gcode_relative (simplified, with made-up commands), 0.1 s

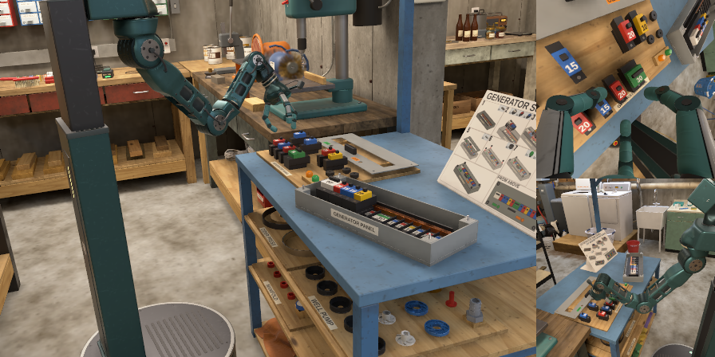R 543 0 137, -7 -59 -81, -91 -29 29, 62, tips 0 -40 152, 34 20 153, -34 20 152. Base. Camera -309 -1545 576, 42 84 -34, 88 -47 -6

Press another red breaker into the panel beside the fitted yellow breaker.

G91 G1 X1.9 Y16.9 Z-4.1 A0.0 B0.0 C0.0 S62.4
